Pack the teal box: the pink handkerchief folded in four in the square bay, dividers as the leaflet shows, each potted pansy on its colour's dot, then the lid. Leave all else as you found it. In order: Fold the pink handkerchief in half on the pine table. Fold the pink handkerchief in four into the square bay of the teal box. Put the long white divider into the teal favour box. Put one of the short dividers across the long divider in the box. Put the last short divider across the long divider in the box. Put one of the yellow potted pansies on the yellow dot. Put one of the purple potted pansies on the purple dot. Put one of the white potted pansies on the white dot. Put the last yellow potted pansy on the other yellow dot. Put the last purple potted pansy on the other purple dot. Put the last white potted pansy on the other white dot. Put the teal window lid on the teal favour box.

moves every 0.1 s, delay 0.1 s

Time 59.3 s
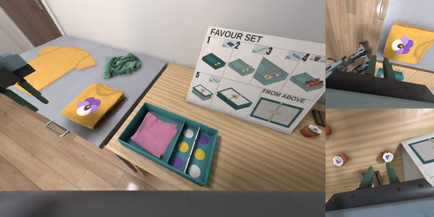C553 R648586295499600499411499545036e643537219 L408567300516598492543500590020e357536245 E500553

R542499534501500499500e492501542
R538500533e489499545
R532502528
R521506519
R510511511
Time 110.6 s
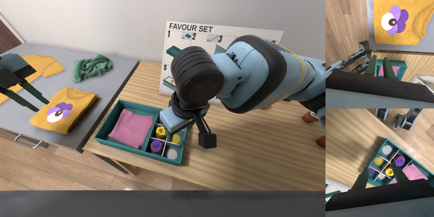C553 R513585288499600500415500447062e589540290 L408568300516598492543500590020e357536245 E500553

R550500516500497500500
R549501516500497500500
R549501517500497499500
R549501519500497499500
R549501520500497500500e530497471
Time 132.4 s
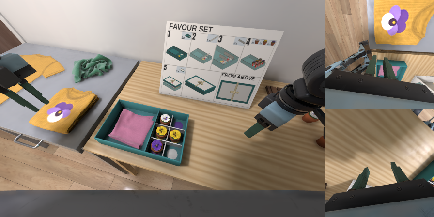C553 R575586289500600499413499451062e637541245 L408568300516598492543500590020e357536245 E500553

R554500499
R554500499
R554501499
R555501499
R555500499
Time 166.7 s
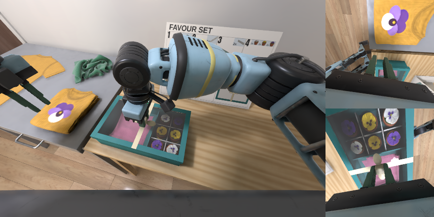C553 R482590300498600500473499404023e559541296 L408568300516598492543500590020e357536245 E500553

R500506500
R500506501
R501506500
R501505500
R500505500
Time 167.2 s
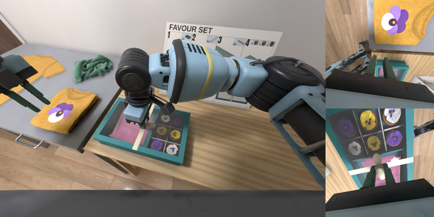C553 R482593300498600500473499404023e560543296 L408568300516598492543500590020e357536245 E500553

R500505501
R500506501
R500500500500500500500
hold
hold
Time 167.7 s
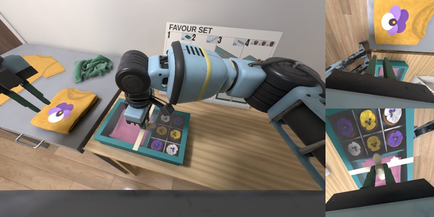C553 R482593300498600500473499404023e559543296 L408569300516598492543500590020e357536245 E500553

hold
hold
hold
R499500500500500501527
hold
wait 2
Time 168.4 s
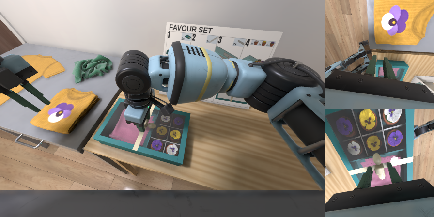C553 R481593300498600500473499404049e559543296 L408568300516598492543500590020e357536245 E500553

R500499500
R500493500
R501486500
R501476500
R504468500
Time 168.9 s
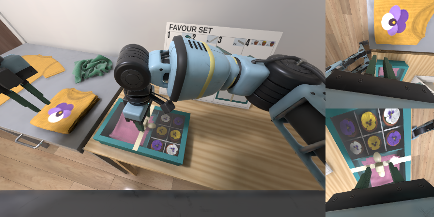C553 R482587300497600500473499404050e559540296 L408568300516598492543500590020e357536245 E500553

R513465498
R524467497
R534469496e532479497
R539474495e537472494
R537478495e537476492
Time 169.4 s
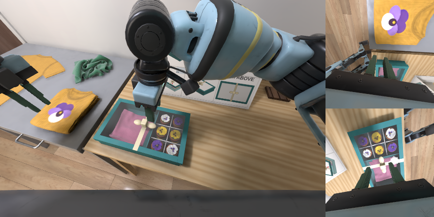C553 R493571298497600500473499404050e568532295 L408569300516598492543500590020e357536245 E500553

R531482496e528487493
R522487497
R514493498
R507496500
hold
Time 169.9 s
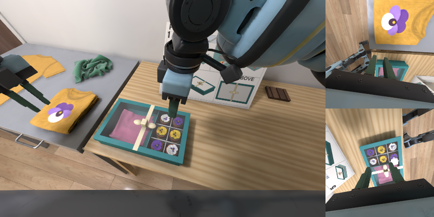C553 R506564297497600500473499404050e582525292 L408568300516598492543500590020e357536245 E500553

R500500500
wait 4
R501500500
hold
hold
hold
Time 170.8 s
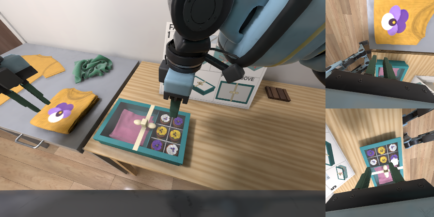C553 R507564297497600500473499404050e583525292 L408568300516598492543500590020e357536245 E500553

hold
hold
hold
hold
hold
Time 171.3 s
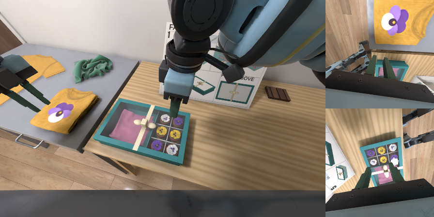C553 R507564297497600500473499404050e583525292 L408568300516598492543500590020e357536245 E500553

hold
hold
hold
hold
hold
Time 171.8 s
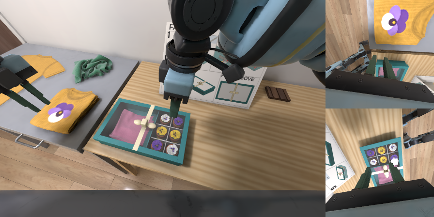C553 R507564297497600500473499404050e583525292 L408568300516598492543500590020e357536245 E500553

done
